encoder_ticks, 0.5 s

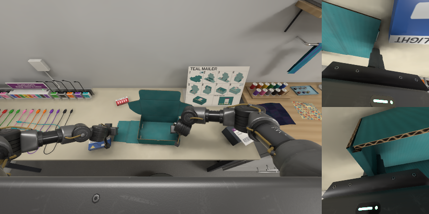R joints 53 18 -97 91 -62 -52 155, 454 -113 22, 31 -1 -95, 5 100 0, 9. L joints 42 50 -93 99 -13 -46 99, 473 320 15, 50 -2 -86, 5 100 0, 0. Torso joints 941. Base. Head 0 55. Camera 121 1 786, 57 0 -82, 0 -100 0
2655,2255,949,3082,1346,1460,3813,9,2523,2622,987,3174,1899,1523,3180,0,941,0,0,2048,2048,2674

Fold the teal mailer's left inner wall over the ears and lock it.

2652,2258,940,3083,1371,1442,3799,8,2564,2634,1005,3250,1793,1485,3257,0,940,0,0,2048,2049,2674
